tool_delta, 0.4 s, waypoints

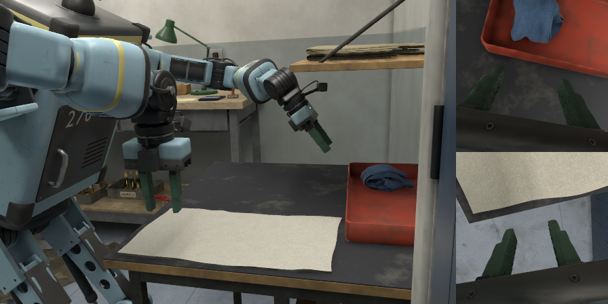R -132 275 746, 2 100 3, 96 -1 -28, 42. L 255 275 1156, 57 81 -17, -28 -1 -96, 69. Base. Camera 1175, -1 24 97, 100 5 0

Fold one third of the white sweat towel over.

R499500500 L485507469500488500501 B500500500
